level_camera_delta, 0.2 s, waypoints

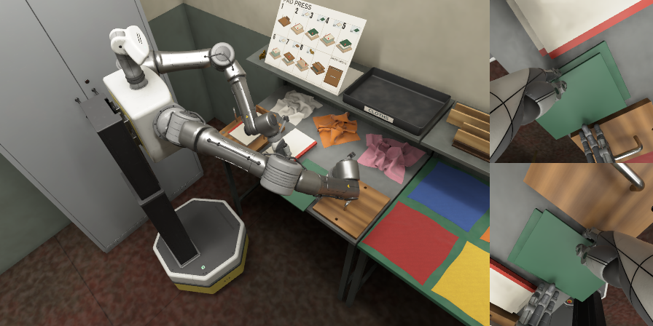R 131 1152 877, -67 31 68, 19 95 -24, 21, tips 30 104 101, 29 154 105, 6 128 133, -19 157 105. L 81 1154 940, 71 31 -64, 28 -95 -16, 19, tips 30 -105 101, 29 -152 108, 6 -128 133, -19 -156 105. Base. Camera 2050, -10 76 64, 99 14 0

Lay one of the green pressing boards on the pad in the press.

R500504499500500500501t500500500i500500501r500500500 L501503499500500500501t500501500i500497496m500500500r500500500
